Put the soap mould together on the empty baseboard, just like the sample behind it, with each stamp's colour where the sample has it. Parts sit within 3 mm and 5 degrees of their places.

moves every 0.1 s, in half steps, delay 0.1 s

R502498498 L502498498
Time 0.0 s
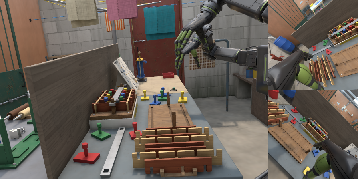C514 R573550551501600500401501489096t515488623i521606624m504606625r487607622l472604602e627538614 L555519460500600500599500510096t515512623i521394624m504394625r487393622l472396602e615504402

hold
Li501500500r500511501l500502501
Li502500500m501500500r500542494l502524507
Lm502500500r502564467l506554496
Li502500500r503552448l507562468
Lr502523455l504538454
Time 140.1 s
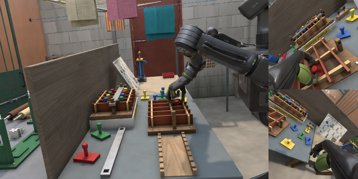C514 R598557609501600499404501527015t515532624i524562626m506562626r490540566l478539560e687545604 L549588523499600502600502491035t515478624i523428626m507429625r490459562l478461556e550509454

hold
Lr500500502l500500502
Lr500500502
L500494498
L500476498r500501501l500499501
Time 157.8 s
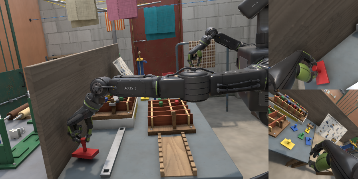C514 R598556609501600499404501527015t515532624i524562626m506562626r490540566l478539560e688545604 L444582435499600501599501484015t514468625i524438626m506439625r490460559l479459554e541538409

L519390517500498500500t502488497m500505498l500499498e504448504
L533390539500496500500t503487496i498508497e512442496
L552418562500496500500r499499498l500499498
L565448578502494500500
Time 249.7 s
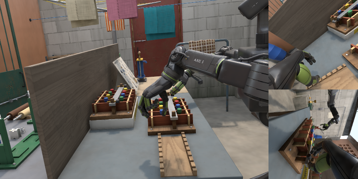C514 R550583557425565491492478403029t515525625i523569626m506569626r490540566l479539559e653543615 L512569437500600501600500491044t515483625i524423626m506424625r490460566l479460559e572532366

R457450532479536475500e478468499 L486496447500502502500
R444466544473546469500e464458499 L488504456
R438480550471550467500e460460499 L491510470
R438492554469552465500e454470496 L495508486
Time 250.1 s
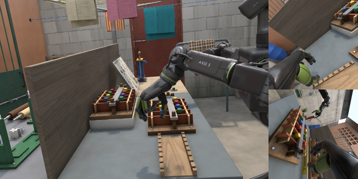C514 R539576566439579500457467416030t515525625i523569626m506569626r490540566l479539559e646536615 L510570427500600501599500490044t515483625i524423626m506424625r490460566l479460559e578536362

R438494554469554465500e450470494
R438496556467554467500e448474492 L502500500
R436494556465554471500e446476490
R438498556463552473500
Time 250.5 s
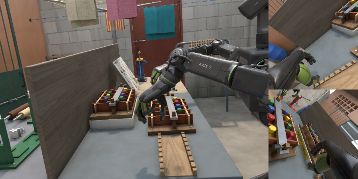C514 R526576578461592498421466449030t515525625i523569626m506569626r490540566l479539559e635530614 L509571427499600501599501490044t515483625i524423626m506424625r490460566l479460559e578536362

R438498558461552477500
R440500560459554480500
R440500560459554484500
R442500560456552488500e453490482
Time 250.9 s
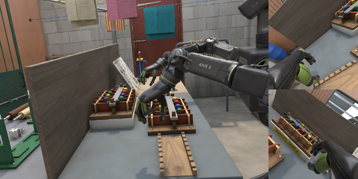C514 R511576592472594480404472500030t515525625i523569626m506569626r490540566l479539559e624527611 L509571427500600501599501490044t515483625i524423626m506424625r490460566l479460559e578536362

R444500558454552494500
R446502558454554498500
R446504558454554500500
R448506556456552502500e457518484
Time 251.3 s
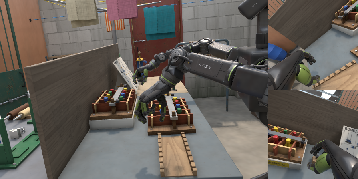C514 R499576602464586464411480540030t515525625i523569626m506569626r490540566l479539559e614527607 L509571427500600501599501490044t515483625i524423626m506424625r490460566l479460559e578536362

R450512554456552502500e453516480
R452526548458548500500
R456538542464542501500
R473546529476528501500
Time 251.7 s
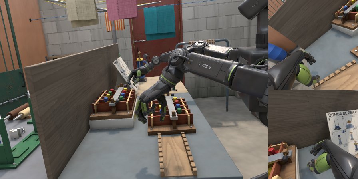C514 R488581613449573455431497572030t515525625i523569626m506569626r490540566l479539559e604532602 L509571427499600501600501490044t515483625i524423626m506424625r490460566l479460559e578536362

R489544514488516502500
R498528504
hold
hold
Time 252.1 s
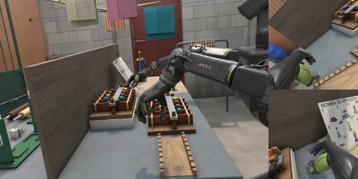C514 R486587614446571454436501577030t515525625i523569626m506569626r490540566l479539559e601536601 L509571427499600501599501490044t515483625i524423626m506424625r490460566l479460559e578536362

hold
hold
hold
R504498500
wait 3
R500516496
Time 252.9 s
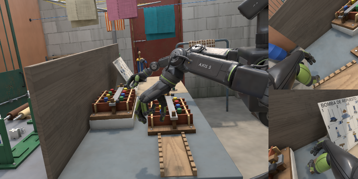C514 R486587614446571454436501577030t515525625i523569626m506569626r490540566l479539559e601536601 L509571427500600501599501490044t515483625i524423626m506424625r490460566l479460559e578536362

R498534494500502498500
R498538496
R500530498
R502518498
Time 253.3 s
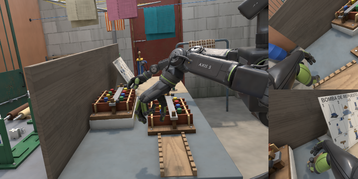C514 R486594614446571455437501577030t515525625i523569626m506569626r490540566l479539559e599539600 L509571427500600501599500490044t515483625i524423626m506424625r490460566l479460559e578536362

hold
hold
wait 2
Rt500507500i500494500m500494500
hold
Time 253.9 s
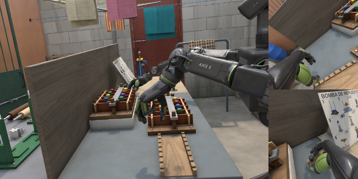C514 R486595614446571455437501578030t515525625i523569626m506569626r490540566l479539559e599540600 L509571427500600501599501490044t515483625i524423626m506424625r490460566l479460559e578536362

Ri500494500m500494500
Rt500506500i500493500m500494500
Rt500505500i500494500m500494500
Rt500503500m500494500
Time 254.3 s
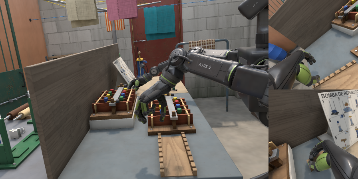C514 R486595614446571455437501578014t515532625i524561626m506560626r490540566l479539559e599540600 L509571427500600501599501490044t515483625i524423626m506424625r490460566l479460559e578536362

Rt500504499m500499499
Rt501509497i499495498m500498498r500500499l500500499
Rt501514496i499494498m500496498r500500497l501500497
Rt501515495i499493497m500494497
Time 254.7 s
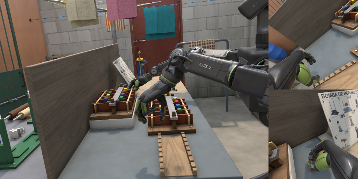C514 R486595614446571455437501578013t515532625i524560626m506560625r490540565l479539559e599540600 L509571427500600501599501490044t515483625i524423626m506424625r490460566l479460559e578536362

Rr500500497
Rr500500497l501500498
R502484500i498492498l500500498
R502460500t502513496r500500497l500500498
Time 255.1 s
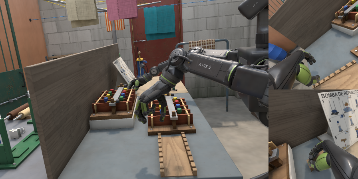C514 R486595614446571455437501578011t515533625i524560626m506559625r490540562l479539556e599539600 L509571427500600501599501490044t515483625i524423626m506424625r490460566l479460559e578536362

R504434496r500500497l500500498
R506414488504496500500
R517412467512486498500i499492497r500501497l500501498e528452509
R534424433522470497500e541458518
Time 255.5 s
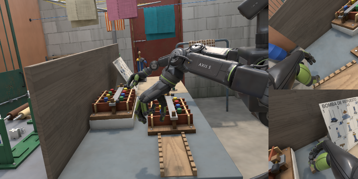C514 R487581612447572455435499576011t515533625i524560626m506559625r491540559l479539553e603530602 L509571427500600501599500490044t515483625i524423626m506424625r490460566l479460559e578536362

R545446408530460495500e545470520
R550468392534454495500
R552486386536450495500m499495498r499501499l500501499
R552494384538450493500
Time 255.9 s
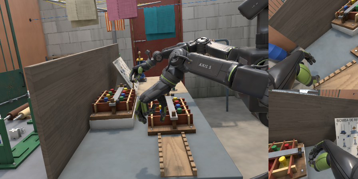C514 R497571592463584460415487552011t515533625i524560626m506559625r491541557l479540552e612523605 L509571427500600501600501490044t515483625i524423626m506424625r490460566l479460559e578536362

R554496382538450493500e510472496
R554498382536450495500r500502499l500501499e504470492
R554498382536450495500e498482492
R556500382538450497500e490488490
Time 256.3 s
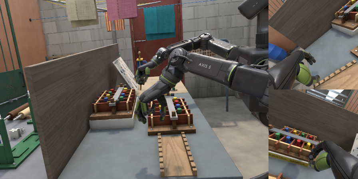C514 R510571564480595477402481507011t515533625i524560626m506559625r490543556l478542551e614518604 L509571427500600501599500490044t515483625i524423626m506424625r490460566l479460559e578536362

R556498384536450501500
R556496384534452505500 L502496500
R558498384534452509500
R558500386534452513500e477466469
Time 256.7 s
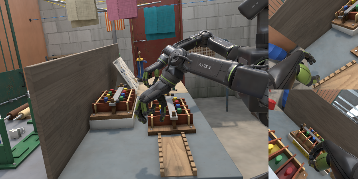C514 R521571542482598495406481471011t515533625i524560626m506559625r490543556l478542550e610513600 L509571427500600501599500490044t515483625i524423626m506424625r490460566l479460559e578536362

R560500384531452517500e471466463
R560500386529452519500e467472461
R560500388529452521500e463476459
R562500388529452523500e458480450
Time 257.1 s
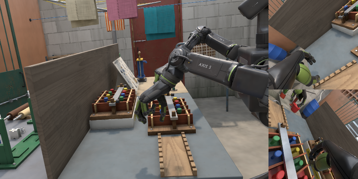C514 R534571515465593511430481431011t515533625i524560626m506559625r490543556l478542550e603506591 L509571427500600501599501490044t515483625i524423626m506424625r490460566l479460559e578536362

R562500388527452525500e454480442
R562502388527450525500e452478432
R560506392525452525500m500496499e451480424
R560514396525452525500e449486414
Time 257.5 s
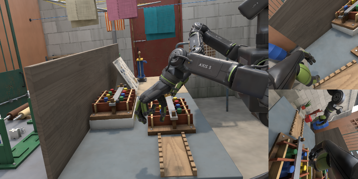C514 R545571493446584513459487410011t515533625i524560626m506559625r490543556l478542550e593501576 L509571427500600501600500490044t515483625i524423626m506424625r490460566l479460559e578536362

R553532408523458521500e445502412
R541554427519466517500e443524420
R528562451512476512500e448540438
R515556477506488506500
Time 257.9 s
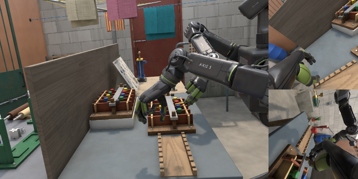C514 R555580474432573508488499401011t515533625i524560626m506559625r490543556l478542550e581505559 L509571427500600501599501490044t515483625i524423626m506424625r490460566l479460559e578536362

R508538494502496502500
hold
hold
hold
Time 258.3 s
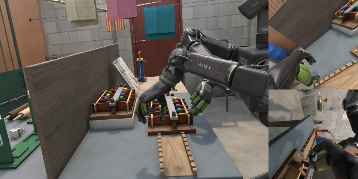C514 R556586472430571506491500400011t515533625i524560626m506559625r490543556l478542550e578509557 L509571427500600501599501490044t515483625i524423626m506424625r490460566l479460559e578536362

R500498500
R496500502500500504500
R492504506500498512500
R492506508499498514500
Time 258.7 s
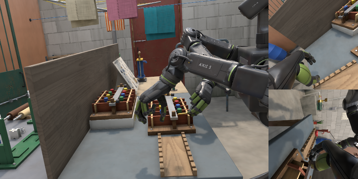C514 R555587473427569506491499400011t515533625i524560626m506559625r490543556l478542550e577511558 L509571427500600501599501490044t515483625i524423626m506424625r490460566l479460559e578536362

R494506506
R498504502
R498502502
R498500502
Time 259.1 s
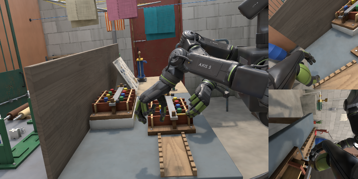C514 R553588473425566506492499400011t515533625i524560626m506559625r490543556l478542550e576513558 L509571427500600501599501490044t515483625i524423626m506424625r490460566l479460559e578536362

R498498504
R498498502
R498498500
R498498500
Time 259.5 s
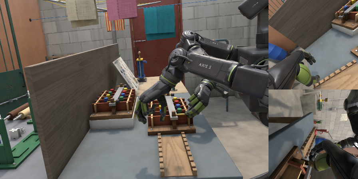C514 R552588473425566506492499400011t515533625i524560626m506559625r490543556l478542550e576514558 L509571427500600501599501490044t515483625i524423626m506424625r490460566l479460559e578536362

R498498502
R498498502
hold
hold
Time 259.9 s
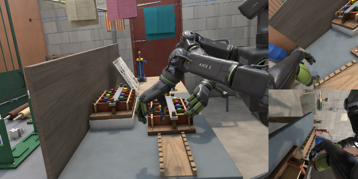C514 R552588473425566506492499400011t515533625i524560626m506559625r490543556l478542550e576514558 L509571427500600501599501490044t515483625i524423626m506424625r490460566l479460559e578536362

R502498502
hold
R498498502502498498500
R492498502506498496500
R486496503506500496500
R484496503
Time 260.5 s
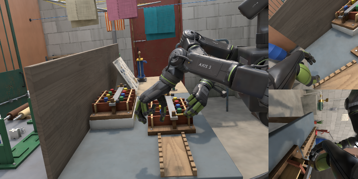C514 R550588473426567507493502400011t515533625i524560626m506559625r490543556l478542550e577511558 L509571427500600501599501490044t515483625i524423626m506424625r490460566l479460559e578536362

R480496505
R478498505
R478498503
R484498503
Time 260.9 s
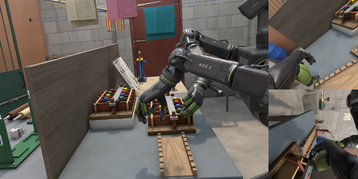C514 R545588474427568507492503400011t515533625i524560626m506559625r490543556l478542550e578511559 L509571427500600501600501490044t515483625i524423626m506424625r490460566l479460559e578536362

R490498502e502496498
Re502494496
hold
R502498502i498491497
